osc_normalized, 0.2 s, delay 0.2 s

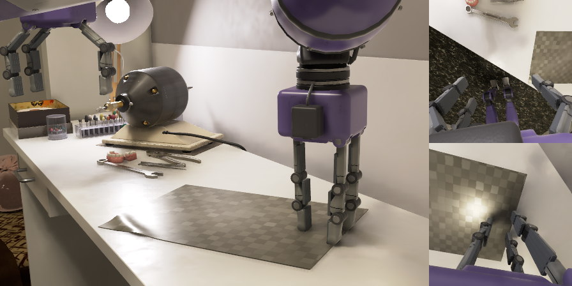R 475 -513 773, 0 0 -100, -21 -98 0, 36. L 552 -107 915, 0 0 -100, 0 -100 0, 128. Camera -235 -610 1025, 93 31 -21, 31 -95 -4

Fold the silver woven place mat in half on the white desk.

[-0.002, -0.003, 0.000, 0.002, 0.011, 0.001, 0.75, 0.000, 0.000, 0.000, 0.000, 0.000, 0.000, -1.00]
